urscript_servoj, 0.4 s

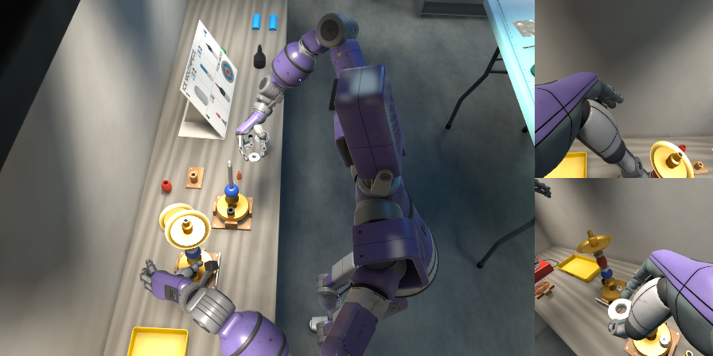R joints -10 134 -20 115 40 43 103, 363 -242 313, -25 68 -69, 94 34 0, 20, tips 16 22 124, 15 70 126, 7 44 67, -10 41 60. L joints 79 66 -37 101 97 -63 51, 517 231 475, 7 -76 -64, -100 -9 0, 96, tips 15 12 123, 21 -106 124, 4 -106 125, -13 -107 122. Torso joints 512. Base. Camera 291 733 1522, 2 -59 -81, -100 -5 2
servoj([-0.1748, 2.3307, -0.3554, 2.0129, 0.6973, 0.7549, 1.7967]) # right
rq_move(201) # right
set_thumb([0.016, 0.022, 0.124]) # right
set_index([0.015, 0.070, 0.126]) # right
set_middle([0.007, 0.044, 0.067]) # right
set_ring([-0.010, 0.041, 0.060]) # right
servoj([1.3757, 1.1588, -0.6535, 1.7548, 1.6860, -1.0911, 0.8958]) # left
rq_move(0) # left
set_thumb([0.015, 0.012, 0.123]) # left
set_index([0.021, -0.106, 0.124]) # left
set_middle([0.004, -0.106, 0.125]) # left
set_ring([-0.013, -0.107, 0.122]) # left
set_torso([0.512])
set_base([0.000, 0.000, 0.0000])

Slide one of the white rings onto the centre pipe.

servoj([-0.4216, 2.3609, 0.0240, 1.5876, 0.3613, 0.8952, 2.1170]) # right
rq_move(240) # right
set_thumb([0.016, 0.027, 0.123]) # right
set_index([0.015, 0.065, 0.125]) # right
set_middle([0.007, 0.044, 0.068]) # right
servoj([1.3789, 1.1616, -0.6503, 1.7572, 1.6885, -1.0927, 0.8968]) # left
set_torso([0.511])
